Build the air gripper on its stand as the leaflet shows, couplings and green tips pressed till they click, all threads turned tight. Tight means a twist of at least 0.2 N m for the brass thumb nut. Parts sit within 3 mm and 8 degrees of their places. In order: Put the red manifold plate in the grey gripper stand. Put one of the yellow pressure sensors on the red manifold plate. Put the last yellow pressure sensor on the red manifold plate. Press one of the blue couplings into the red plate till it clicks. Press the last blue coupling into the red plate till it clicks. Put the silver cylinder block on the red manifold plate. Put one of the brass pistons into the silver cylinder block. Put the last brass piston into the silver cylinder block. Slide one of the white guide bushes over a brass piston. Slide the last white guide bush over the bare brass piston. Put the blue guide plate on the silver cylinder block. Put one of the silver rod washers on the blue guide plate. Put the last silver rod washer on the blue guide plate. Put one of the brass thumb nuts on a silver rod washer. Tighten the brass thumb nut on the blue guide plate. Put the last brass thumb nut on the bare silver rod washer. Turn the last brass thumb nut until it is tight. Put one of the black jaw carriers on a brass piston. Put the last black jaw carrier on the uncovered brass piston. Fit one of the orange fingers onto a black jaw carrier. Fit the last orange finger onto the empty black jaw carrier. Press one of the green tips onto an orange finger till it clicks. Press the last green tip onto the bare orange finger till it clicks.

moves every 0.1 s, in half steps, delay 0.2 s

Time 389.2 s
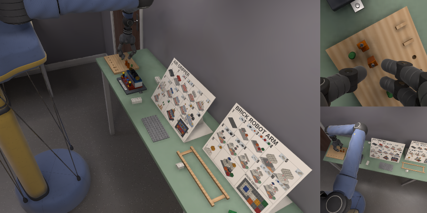C540 R443727662491599496401491509021t500478676i515521678m485521678e475592572

R498530499
R496520499
hold
R497498500
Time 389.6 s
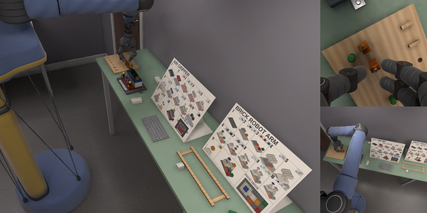C540 R443733662490599496401490508021t500478676i515521678m485521678e475596573

hold
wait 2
Rt500505500i500495500m500496500
hold
Rt500505500i500495500m500496500
